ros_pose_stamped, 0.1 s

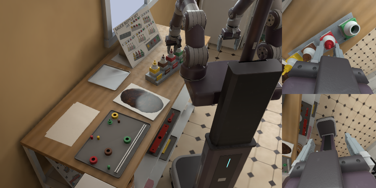R 336 -101 262, 0 0 -100, 0 -100 0, 94. L 519 188 139, 20 0 -98, -1 -100 0, 32. Base. Camera -969 575 1165, 73 -9 -68, -12 -99 0
right_pose: {position: {x: 0.3357, y: -0.1006, z: 0.2615}, orientation: {x: 1.000, y: 0.000, z: -0.001, w: 0.001}}
right_gripper: {position: 0.0940}
left_pose: {position: {x: 0.5187, y: 0.1878, z: 0.1389}, orientation: {x: 0.995, y: -0.003, z: 0.102, w: 0.002}}
left_gripper: {position: 0.0316}
base: {forward: 0.0000, left: 0.0000, turn_left: 0.000}

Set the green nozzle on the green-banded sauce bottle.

right_pose: {position: {x: 0.3353, y: -0.1006, z: 0.2617}, orientation: {x: 1.000, y: 0.000, z: 0.000, w: 0.001}}
left_pose: {position: {x: 0.5187, y: 0.1872, z: 0.1529}, orientation: {x: 0.995, y: -0.003, z: 0.102, w: 0.002}}
base: {forward: 0.0001, left: 0.0001, turn_left: 0.000}
